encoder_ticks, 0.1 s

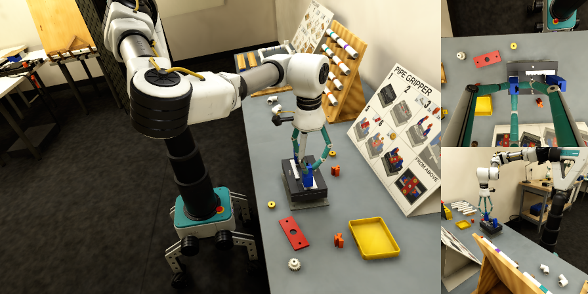R joints 54 75 -75 121 72 -80 -9, 432 -397 148, -3 -3 -100, 57 82 -4, 18, tips 0 -16 199, 14 7 199, -13 7 199. Torso joints 468. Base. Camera 251 -1018 740, -7 80 -59, 98 -6 -19
2659,2903,1200,3420,2865,1139,1945,18,0,-16,199,14,7,199,-13,7,199,468,0,0,2048

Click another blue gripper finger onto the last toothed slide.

2651,2898,1195,3414,2856,1147,1937,3,1,-2,194,-7,-5,190,6,-3,191,468,0,0,2048
